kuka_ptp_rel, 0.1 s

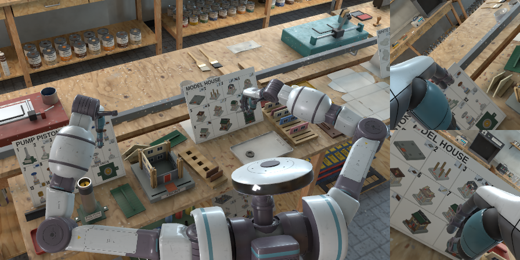R joints 136 46 -97 93 74 -52 36, 901 -164 160, 13 5 -99, 94 32 13, 7, tips 22 44 153, 34 72 155, 9 72 155. L joints 102 79 -33 104 80 -91 20, 661 540 304, 0 0 -100, -100 0 0, 119, tips 22 14 152, 30 -130 154, 6 -130 154. Torso joints 335. Camera -663 388 1449, 74 -14 -66, -16 -99 3

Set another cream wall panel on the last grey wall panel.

R: PTP_REL {A1 -0.65, A2 0.91, A3 0.50, A4 -1.80, A5 1.57, A6 0.63, A7 -3.34}
R: GRIP(7.4)
L: PTP_REL {A1 0.11, A2 -0.05, A3 0.02, A4 -0.03, A5 -0.01, A6 -0.10, A7 -0.01}
